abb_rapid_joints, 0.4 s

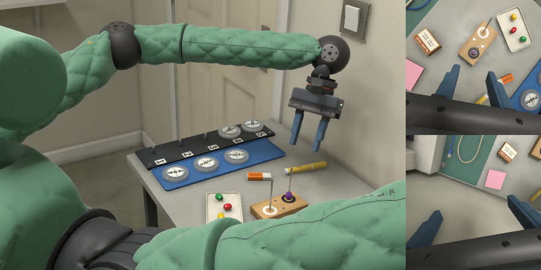R joints -10 120 20 102 120 -90 20, 645 -566 295, 0 0 -100, 0 100 0, 110. L joints 103 -3 -92 75 126 -98 72, 659 -294 149, -42 6 -91, 13 99 0, 45. Torso joints 467. Camera -262 -528 689, 77 42 -49, 47 -88 -1
T_ROB_R: MoveAbsJ [-10.4,120.4,19.5,102.3,120.3,-90.0,20.4], vmax, fine, tool0;
T_ROB_R: g_MoveTo 110.0;
T_ROB_L: MoveAbsJ [102.6,-2.6,-92.2,75.4,126.2,-98.3,71.9], vmax, fine, tool0;
T_ROB_L: g_MoveTo 45.0;
Set_torso [466.8];

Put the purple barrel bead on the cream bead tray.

T_ROB_L: MoveAbsJ [101.3,-2.0,-92.5,77.3,125.8,-97.3,72.8], vmax, fine, tool0;
